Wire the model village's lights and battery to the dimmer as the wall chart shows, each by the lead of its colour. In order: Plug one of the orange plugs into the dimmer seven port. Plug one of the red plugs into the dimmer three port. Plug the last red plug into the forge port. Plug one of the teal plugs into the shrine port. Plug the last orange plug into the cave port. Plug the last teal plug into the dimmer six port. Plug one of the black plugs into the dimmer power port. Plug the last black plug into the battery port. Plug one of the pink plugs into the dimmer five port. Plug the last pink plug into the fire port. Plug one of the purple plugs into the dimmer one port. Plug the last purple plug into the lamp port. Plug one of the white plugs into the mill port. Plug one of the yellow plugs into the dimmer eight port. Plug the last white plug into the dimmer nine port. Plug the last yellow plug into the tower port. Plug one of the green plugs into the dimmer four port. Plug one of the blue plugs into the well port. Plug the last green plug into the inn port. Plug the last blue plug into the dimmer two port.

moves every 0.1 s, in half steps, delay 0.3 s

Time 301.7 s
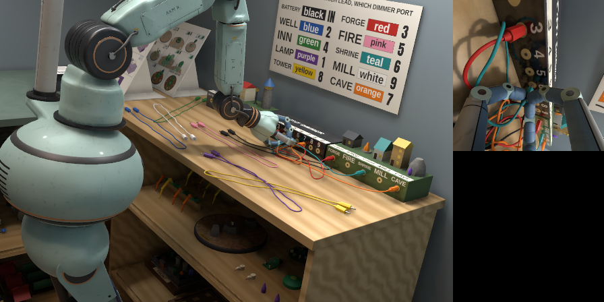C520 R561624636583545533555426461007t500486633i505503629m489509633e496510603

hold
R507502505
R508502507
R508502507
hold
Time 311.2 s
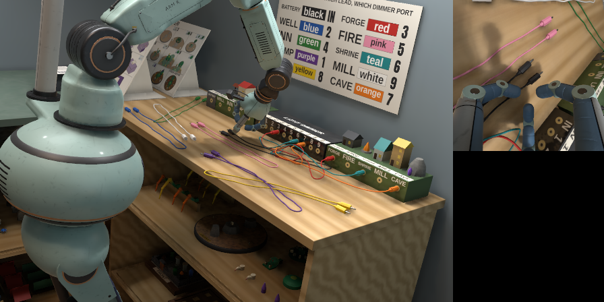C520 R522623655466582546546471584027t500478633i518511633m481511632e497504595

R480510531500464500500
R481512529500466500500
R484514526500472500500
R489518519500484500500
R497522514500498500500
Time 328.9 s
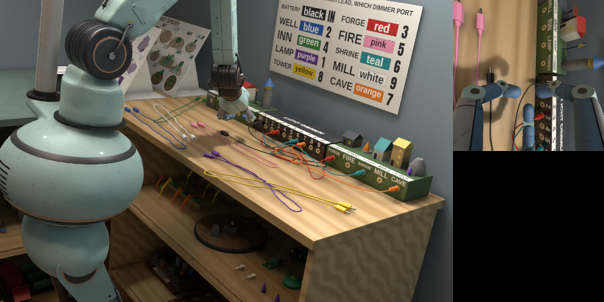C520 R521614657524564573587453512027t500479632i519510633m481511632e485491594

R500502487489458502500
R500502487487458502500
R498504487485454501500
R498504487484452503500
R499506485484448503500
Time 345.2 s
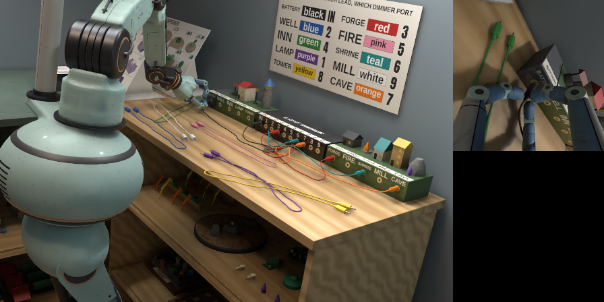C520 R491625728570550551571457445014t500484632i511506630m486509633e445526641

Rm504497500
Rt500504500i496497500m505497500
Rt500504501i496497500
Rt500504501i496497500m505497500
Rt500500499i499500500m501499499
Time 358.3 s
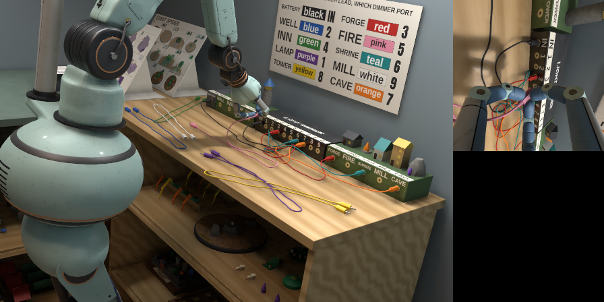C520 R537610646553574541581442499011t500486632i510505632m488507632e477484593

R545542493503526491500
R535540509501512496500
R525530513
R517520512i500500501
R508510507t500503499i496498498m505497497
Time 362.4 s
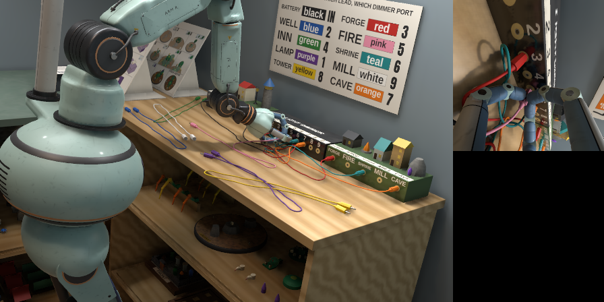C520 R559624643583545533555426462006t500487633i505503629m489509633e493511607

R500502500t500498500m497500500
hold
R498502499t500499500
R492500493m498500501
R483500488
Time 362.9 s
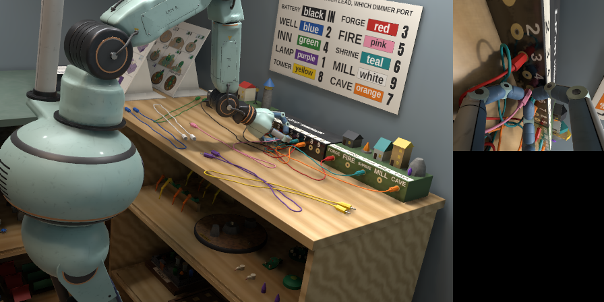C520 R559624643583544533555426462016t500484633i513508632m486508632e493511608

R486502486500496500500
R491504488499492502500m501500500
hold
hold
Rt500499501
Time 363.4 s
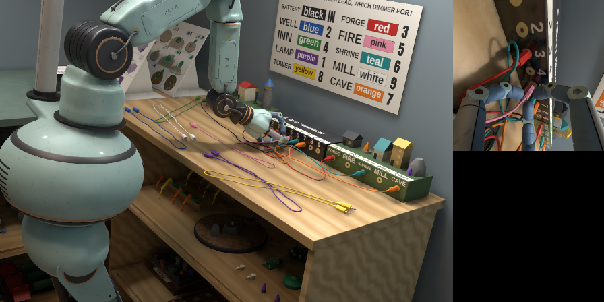C520 R556624642583544534555426462017t500483632i514508633m485508633e493510607

R498500499t500504501i496498500m504497500
hold
Rt500505500i496498500m504497500
Rt500505500i495497500m505497500
Rt500505500
Rt500505500i495497500m505497500
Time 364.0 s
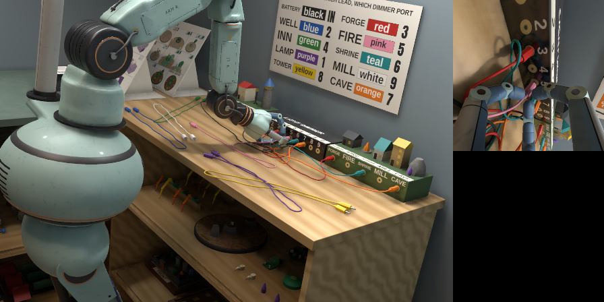C520 R556625641582546536557426464011t500486633i512507633m488507633e493510606

Rt500501499i499500499m501499499
Rt500504497i496498497m505497496
Rt500506496i493496495m508495494
Rt500508495i491495494m510494493
R505500504
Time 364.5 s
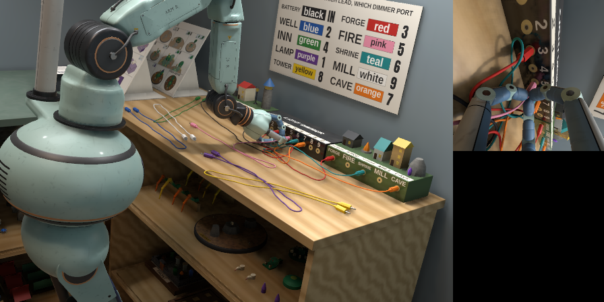C520 R556625640582545536557426464004t500490634i508505634m491505634e493510606

R510500508
R516500510
R517500511
R517500511
R515502512
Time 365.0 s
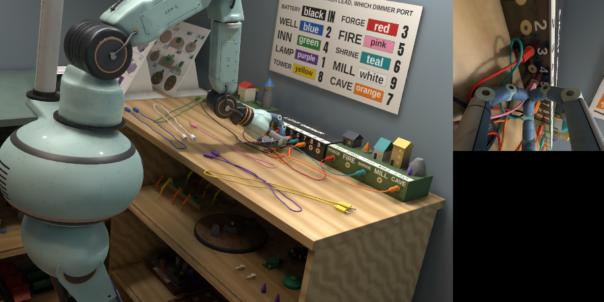C520 R556625641582546536557426464003t500490634i508505633m491505634e493510606

hold
R514500509
hold
hold
R508500503
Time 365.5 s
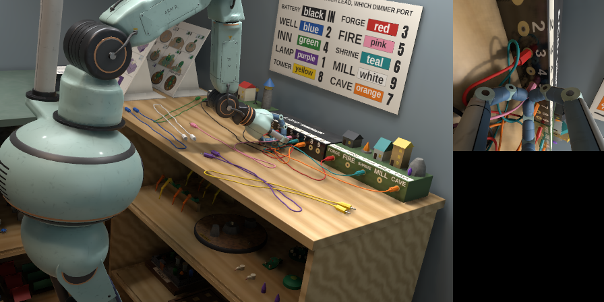C520 R557625642581546536557426464003t500490634i507504633m491505634e493510606

R502500501t500508495m510495493
R500502500t500503496i496498496m505497495
R502502501t500495499i505503499m497502498
Rt500489500i511506500m491505499
Rt500488500i512507501m490506500
Rt500492500i509505501m490506501
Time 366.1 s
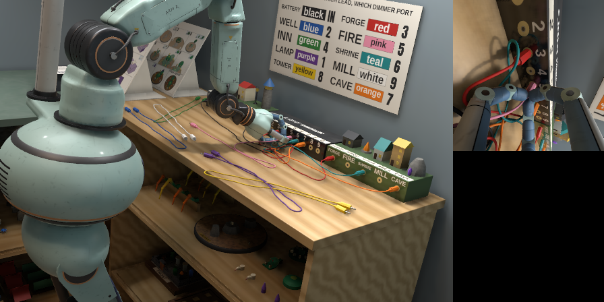C520 R557625642582545536557426464004t500490633i507504633m491505634e494510606

Rt500495500i504502500
Rt500496500m498501500
R498502499
R495502496t500496501
R491502495
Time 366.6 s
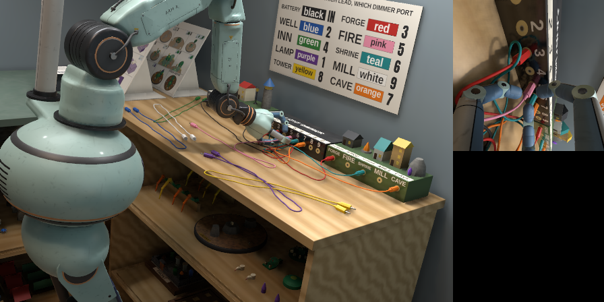C520 R557624642582545536557426464027t500480632i519511632m480511632e494510606

R484500490m501500500
R479496486
R485496488t500497501
Rt500498501
hold
Rt500499501
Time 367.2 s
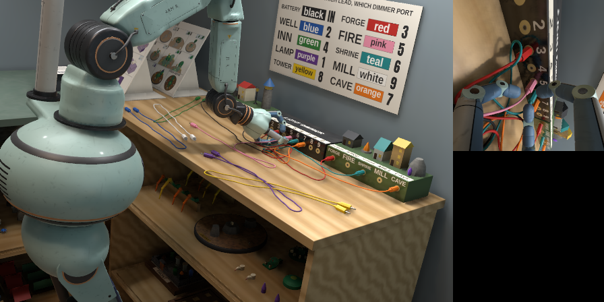C520 R555624640582545536557426463028t500478632i519511632m481511632e493509606

R496498499t500500501
R488490493
R477480487500498500500
R463468480497496501500
R451458478497492503500t500501499
R440460491494478506500
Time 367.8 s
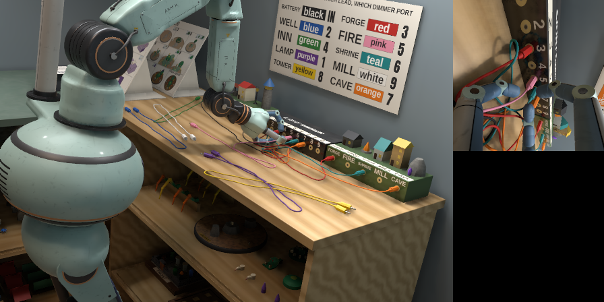C520 R553623639582545536557426464028t500477634i519511632m481511632e492508605

R435466510489462513500
R434476525487450519500
R433484533484444520500t500501500
R435490534484444520500
R437492532484444520500
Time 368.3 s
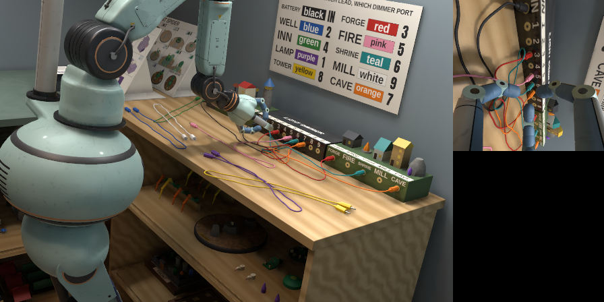C520 R539613637572552546566428478028t500478633i519511632m481511632e486494599

R442494530485448518500
R450498527488454517500
R453502525488456517500
R457504525488460515500
R460506524489462513500
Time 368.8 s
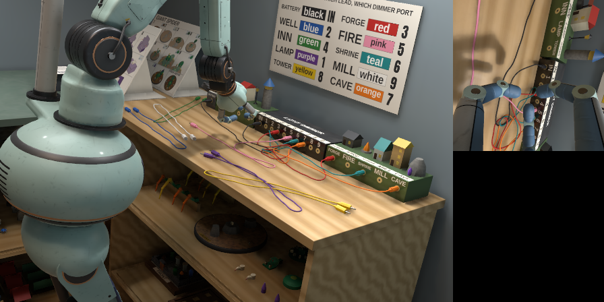C520 R520611646534569564577440523027t500479633i519511632m481511632e480484589

R460508524489462513500
R459508525491462514500
R457510525490462516500
R452516527488458515500
R451520529486458514500
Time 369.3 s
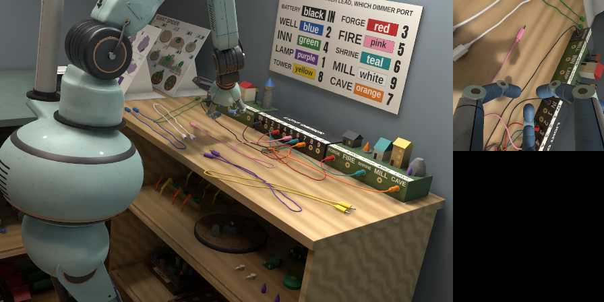C520 R507612652501578563569454556027t500479633i519511632m481511632e479483589

R459532525490466511500
R469542521493476508500
R482538515496488505500
R493528508499496502500
R497514501
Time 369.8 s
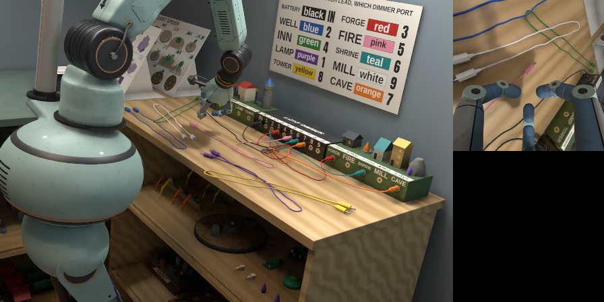C520 R494617659471582549549469581027t500479633i519511632m481511632e481490597

R500504500
hold
hold
R491504512
R483508524
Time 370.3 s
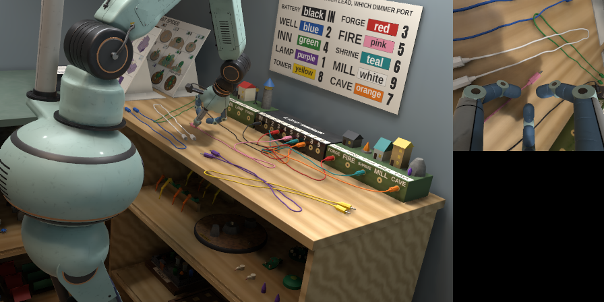C520 R491623661466582546545471584027t500479633i519511632m481511632e484495602

R478514532
R478518532499498502500
R484522522
R491524512
R495522507
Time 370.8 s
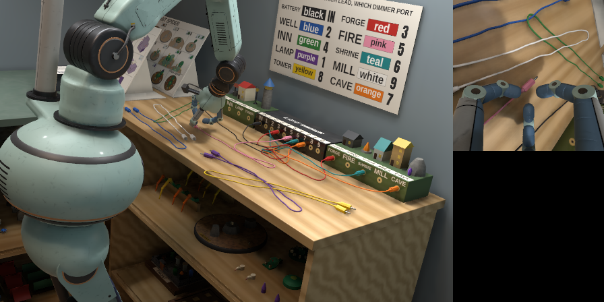C520 R487626667466582546545471585027t500479633i519511632m481511632e482496605

R497516503
R497510501
hold
Rt500498501m500499500
R499506502503500499500
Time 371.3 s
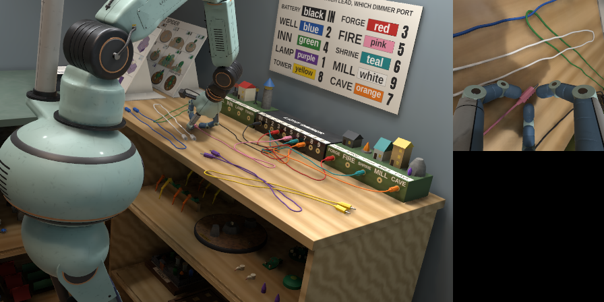C520 R485631669465582545545472585026t500480632i519511632m482511632e483501609

hold
hold
Rt500503501i496498500m504497500
Rt500504501
Ri496498500
Rt500504500i496498500m504497500
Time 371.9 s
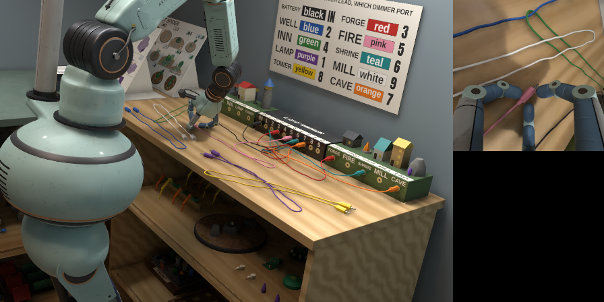C520 R485631669465582545544472585026t500480632i519511632m482511632e483501609

Rt500504500i496498500m504497500
Ri496498500
R501504503t500499500i496498500m499500500
Rt500498500i496497500m499500500
Rt500501499i498499498m503498498
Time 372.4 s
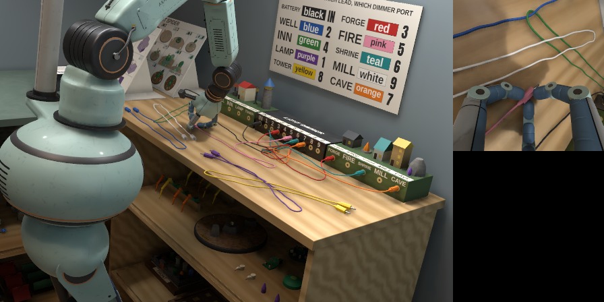C520 R485631669465582545544472585014t500485632i514508633m487508633e483501609

Rt500504498i497498497m506496496
Rm505497497
R500496500
R500488500m505495497
R500478500t500504498i499500500
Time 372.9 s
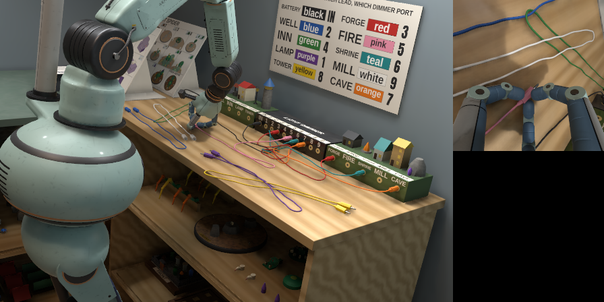C520 R485631669465582546545471585012t500485632i511506632m488507632e483501609

R500472500t500503498i500500501m503495497
R500472500t500502499i502502503m501495498
R500476500
R500486500
Ri499499499m502496498
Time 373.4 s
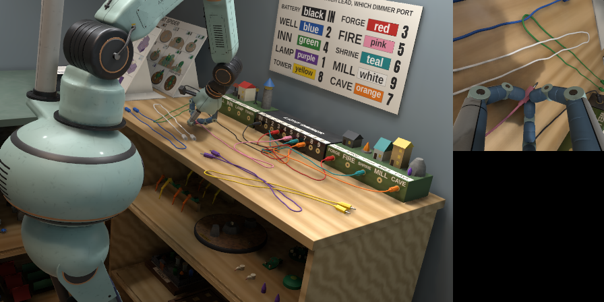C520 R485627669466582546545471585009t500485632i509505630m489508633e481498607

R500500500
hold
R500498500
R504488495
R512474490
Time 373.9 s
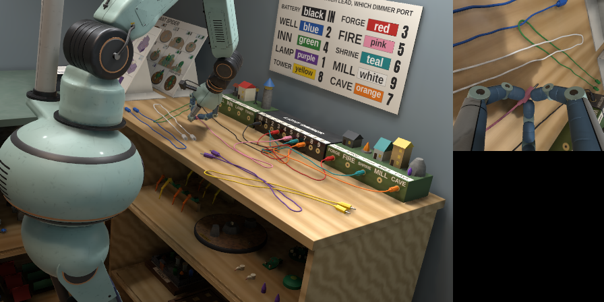C520 R485623669465582546544471585011t500485632i510506631m488507633e480496606

R525456479500506500500
R538442465500512500500
R553440449502520501500
R566442437504530499500t500503498
R573446429504534499500i499500499m503496497
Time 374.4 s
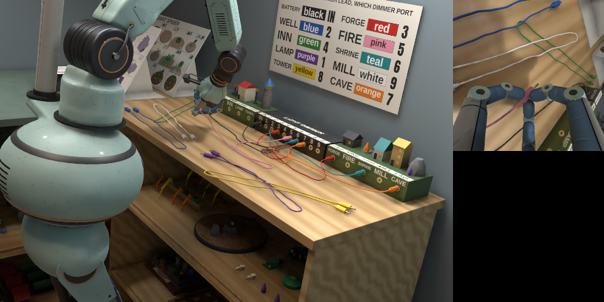C520 R489616666467582547547471583010t500485632i509505631m488507633e479492602

R575450427503534499500i500500499m502496497
R577456428502536501500i499500499m503496497
R580460427502538501500t500504498i499499499m503495497
R580468425503538499500i498499499m504495496
R581474423503538499500t500505497m504494496
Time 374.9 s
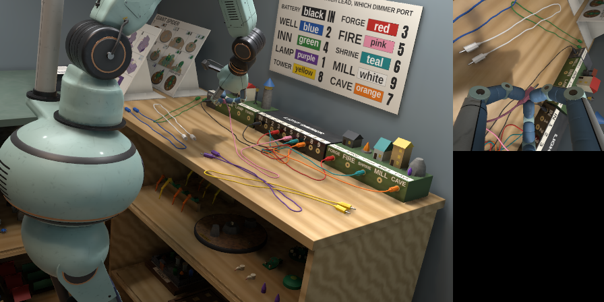C520 R507602650481580557566468568010t500485632i509505630m488507633e478480585

R584480422504538499500i498499499m505494495
R584486422504538499500
R586494423503540497500
R584502422503540497500
R584510422503540499500
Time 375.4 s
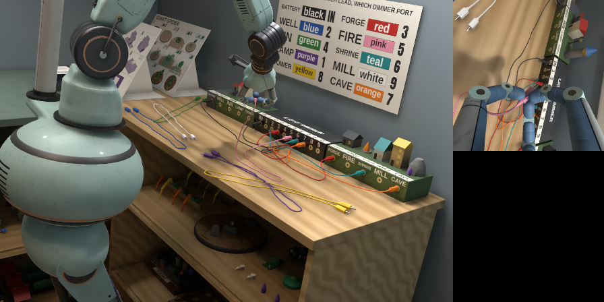C520 R532593627504577563587466535009t500485632i507504629m488507633e478476571

R586516423503540499500
R586522423503540499500
R582530426503540499500
R582536426503538497500
R580542427503538497500
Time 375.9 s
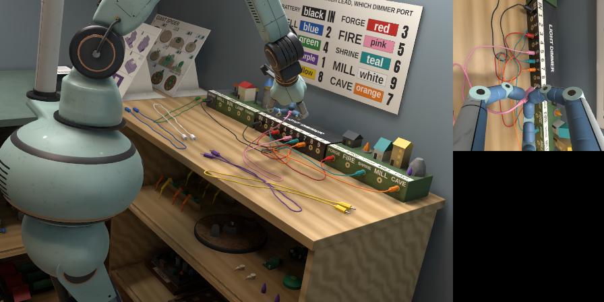C520 R556595605528575560594465500009t500485632i507504629m488507633e484478563

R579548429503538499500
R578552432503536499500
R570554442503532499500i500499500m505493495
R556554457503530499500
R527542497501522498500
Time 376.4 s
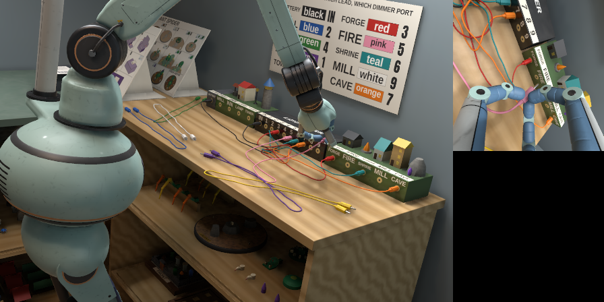C520 R579606585547573549588466467008t500485632i507504629m488507633e496488557

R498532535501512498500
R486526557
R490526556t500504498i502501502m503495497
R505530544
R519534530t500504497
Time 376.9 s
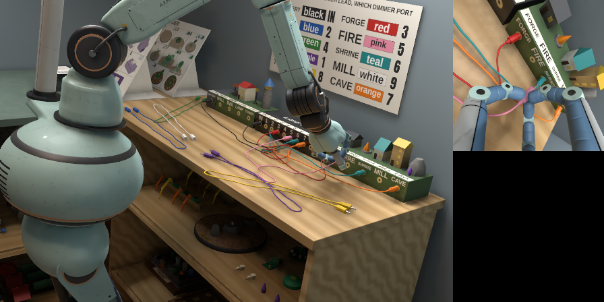C520 R587617582556572540579466449008t500485632i507504629m488507632e505498557

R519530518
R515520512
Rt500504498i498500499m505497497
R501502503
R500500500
